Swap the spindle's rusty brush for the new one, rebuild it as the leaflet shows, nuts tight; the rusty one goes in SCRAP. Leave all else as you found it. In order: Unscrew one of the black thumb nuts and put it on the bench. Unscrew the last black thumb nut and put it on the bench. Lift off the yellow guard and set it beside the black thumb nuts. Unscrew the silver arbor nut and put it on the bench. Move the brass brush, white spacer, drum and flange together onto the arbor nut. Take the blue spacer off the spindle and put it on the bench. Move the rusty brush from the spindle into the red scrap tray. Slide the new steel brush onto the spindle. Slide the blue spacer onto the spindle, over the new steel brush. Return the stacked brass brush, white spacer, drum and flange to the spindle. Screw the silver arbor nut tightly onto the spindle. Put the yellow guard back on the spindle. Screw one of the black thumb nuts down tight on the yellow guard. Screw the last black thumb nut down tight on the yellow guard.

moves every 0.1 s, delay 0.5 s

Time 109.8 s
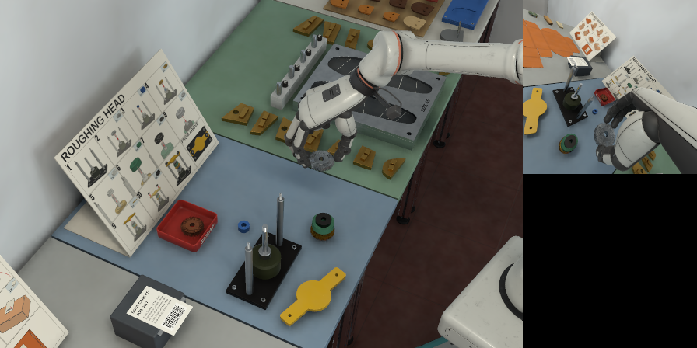C547 R533781524502600500400502492050t522529677i534601678m509600678r485560580l469560572e639683468

R473501466499496501500
R474504466499496501500
R476511469499496501500
R481516475499497501500
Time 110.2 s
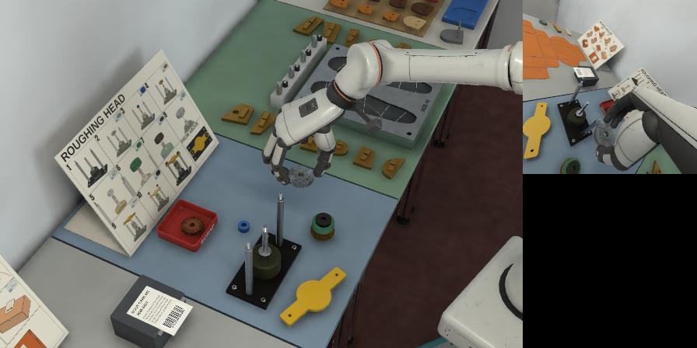C547 R521779508502600500401502485050t522529677i534601678m509600678r485560580l469560572e637683467

R488519484499498502500
R495518493500499502500
R500512499
hold
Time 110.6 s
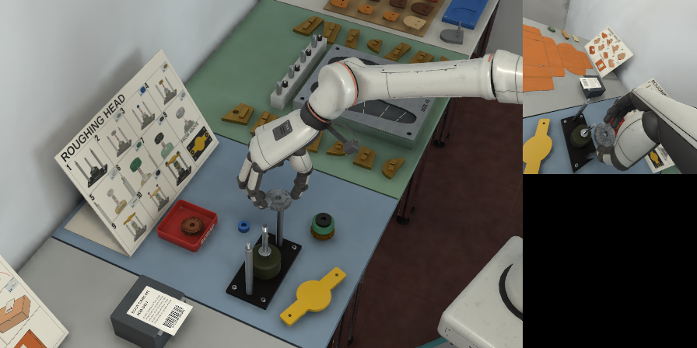C547 R509781493503600500402503479050t522529677i534601678m509600678r485560580l469560572e631684468

R502499501
hold
hold
hold
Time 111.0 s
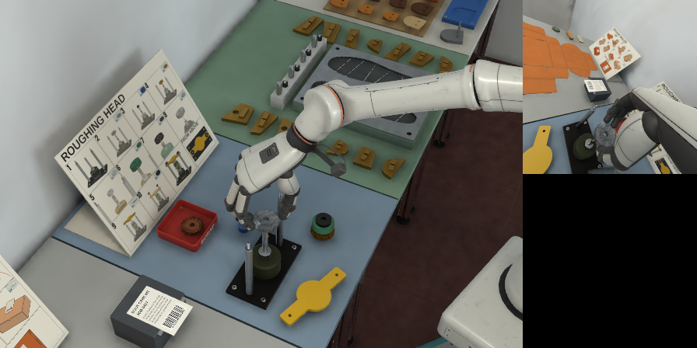C547 R504789487502600500403502476050t522529677i534601678m509600678r485560580l469560572e625686468

hold
R501499501
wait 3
R502501500
R501504500
R501505501499500499500
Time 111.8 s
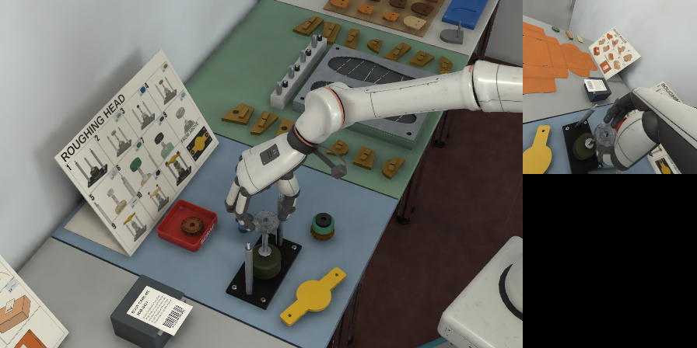C547 R504789487501600500403501477050t522529677i534601678m509600678r485560580l469560572e625686468

R501504501
R501503501t502509499i499495499m499497500r500501499
R502503500
hold
hold
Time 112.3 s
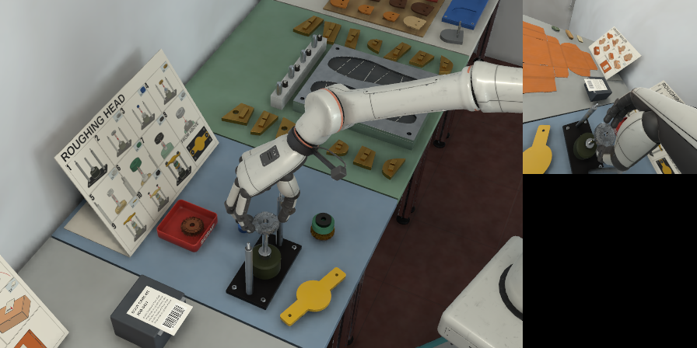C547 R504791487502600499403501477050t522529677i534601678m509600678r485560580l469560572e624686469

hold
R502507500
R502517500
R501527500
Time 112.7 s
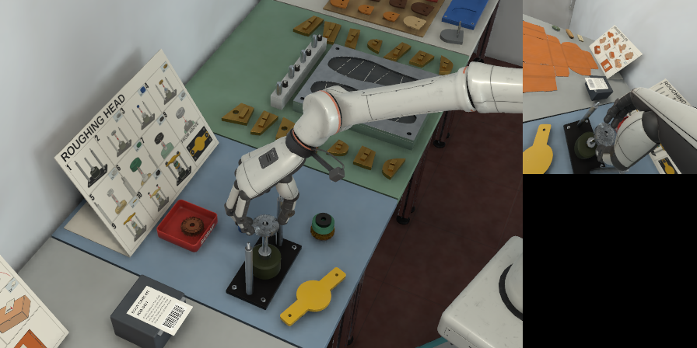C547 R504792487502600499403502477050t522529677i534601678m509600678r486561579l469560572e623686469

R501532500t500509498i499494499
R502533500
R502528500
R502519500
R502511500t500506499i500495499
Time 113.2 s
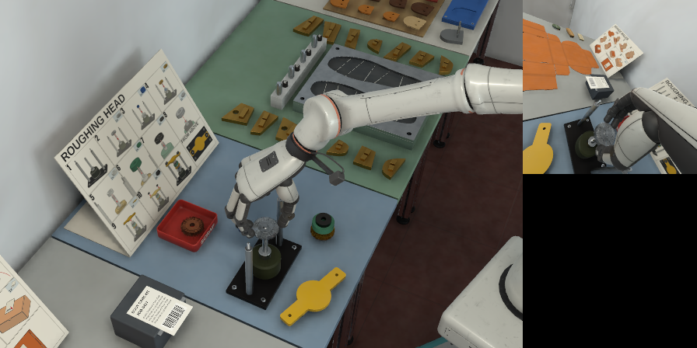C547 R504796487502600499403502477050t523529677i534601678m508600678r486561579l469560572e621687470

R502504500t500502500i500498500m500499500
Rt500499500i500501500m500501500
Rt500499500
Rt500498500i500502500m500502500
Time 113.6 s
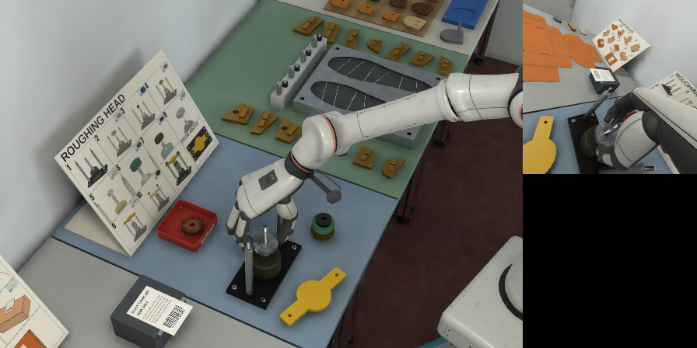C547 R504810487503600499403503476050t522530676i533601678m508600679r486561579l469560572e616689472

Rt500497500i500502500m500502500
Rt500494500i500506500m500507500r500499502l500499502
Rt500496500i500506500m500508499l501496504
Rr500497509l500498506
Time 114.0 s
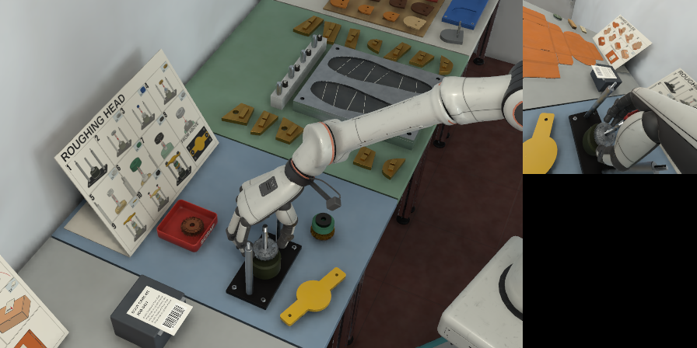C547 R504813487503600499403502477052t522529677i534602678m508601679r486561579l469560572e614690472

R501498500r500498506l501498508
R501494500r500496506
R501487500r500498505l501499505
R501476500l501499504
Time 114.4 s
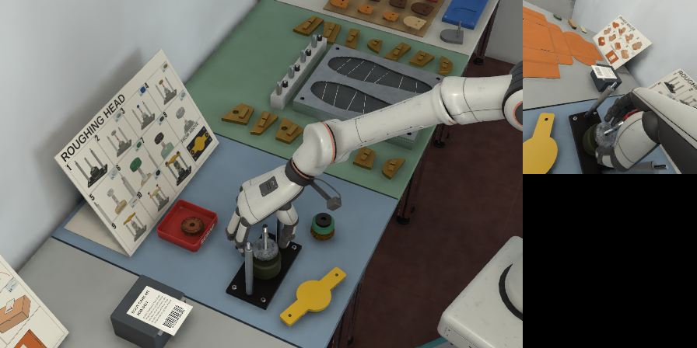C547 R504813487502600499403502477058t522525676i534606678m508604679r486561579l468560572e614690472

R501467501l501500502
R501462501r500501502l501500501
R502461500t500502500i500498500m500498500r500501503
R501461501500498500500t500507500i500492500m500493500r500501502l500500501
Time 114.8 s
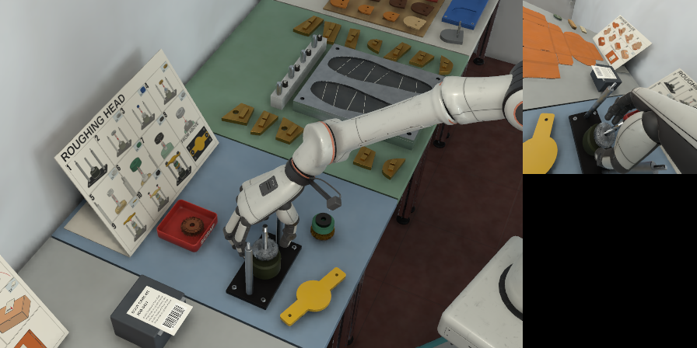C547 R504812487503600499403502477066t522523676i534610678m508611678r486557587l469556581e615690472

R500462504500496500500t500512500i500488500m500488500
R496468513500494500500t500511500i500487500m501488500
R492473523500492500500t499509500i500494500m501495500
R488483534500489500500t499502500i500496500m500495500
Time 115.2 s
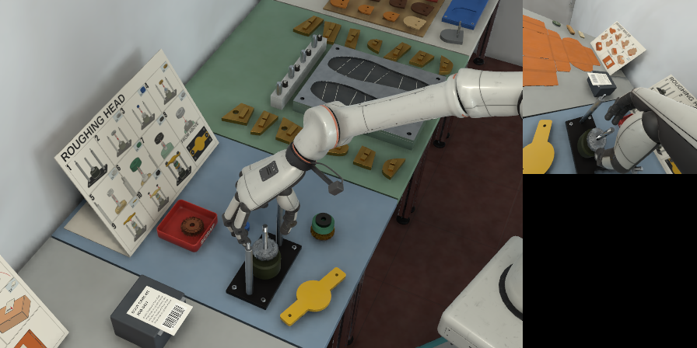C547 R504799487502600499403502477066t522523676i534610678m508611678r486556592l470556584e620687470

R485492542500488500500t500502500
R485505542499488500500t500503499i500496499m500497499l501500499
R487517536499489500500t500501500i500499500m500499500l501500500
R491532528500489500500t500503499i500498499m500498499
